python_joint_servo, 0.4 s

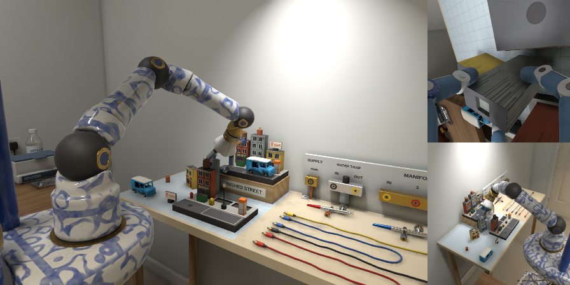R joints -23 51 -51 91 77 82 80, 595 61 919, 13 60 -79, -63 -57 -53, 57, tips 0 -36 147, 32 19 147, -32 18 147. Torso joints 501. Base. Camera -205 -575 1206, 77 61 -19, 62 -78 1
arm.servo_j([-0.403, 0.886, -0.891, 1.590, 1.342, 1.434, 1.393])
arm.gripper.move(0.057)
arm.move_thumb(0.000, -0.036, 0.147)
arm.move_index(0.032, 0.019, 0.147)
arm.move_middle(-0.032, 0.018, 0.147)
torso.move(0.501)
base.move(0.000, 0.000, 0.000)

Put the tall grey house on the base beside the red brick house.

arm.gripper.move(0.026)
arm.move_thumb(0.000, -0.026, 0.146)
arm.move_index(0.023, 0.013, 0.145)
arm.move_middle(-0.023, 0.013, 0.145)
